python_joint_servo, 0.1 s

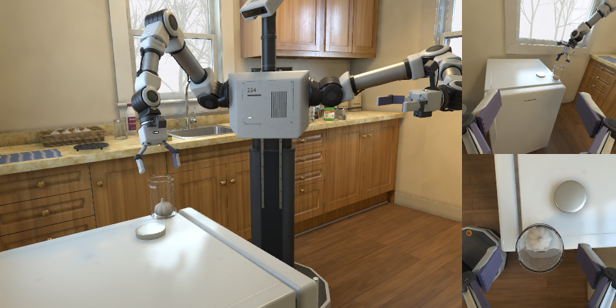R joints 137 15 104 21 -21 106, 601 -275 991, 27 26 -93, 69 -72 0, 96. L joints 162 72 104 25 -54 71, 515 366 1167, 39 -92 -7, -91 -40 10, 96. Torso joints 683. Camera 1520 119 1234, -96 -19 -20, -19 98 -3
right.servo_j([2.388, 0.257, 1.809, 0.363, -0.360, 1.849])
right.gripper.move(0.096)
left.servo_j([2.821, 1.256, 1.809, 0.433, -0.946, 1.238])
left.gripper.move(0.096)
torso.move(0.683)

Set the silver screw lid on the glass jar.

right.servo_j([2.389, 0.234, 1.729, 0.331, -0.437, 1.909])
left.servo_j([2.820, 1.255, 1.807, 0.434, -0.947, 1.237])
